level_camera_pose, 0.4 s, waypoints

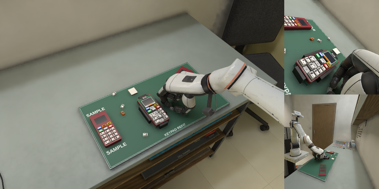R 144 679 494, -6 100 4, -82 -7 57, 0, tips 24 50 155, 26 81 157, 9 61 100, -14 57 90, -30 56 81. Base. Camera 688, 3 77 63, 100 -5 0
R536670373494600504418493557000t500500500i500500500m500500500r500500500l500500500 B500500500

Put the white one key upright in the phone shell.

R536669373t501504499i500497499m500501496r500501496l500501497
